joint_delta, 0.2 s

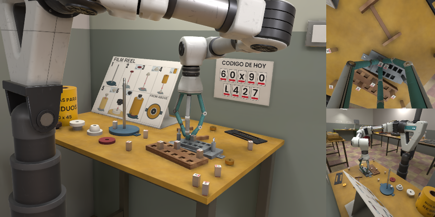R joints 79 43 -93 100 -102 82 -33, 478 -135 841, 0 -2 -100, 3 -100 2, 15, tips 0 -13 199, 12 6 199, -13 7 200. Torso joints 378. Base. Camera -329 -737 1162, 73 65 -23, 67 -74 3

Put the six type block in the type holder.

R503500502502503503501501t500499500i501500500m499500500 B500500500
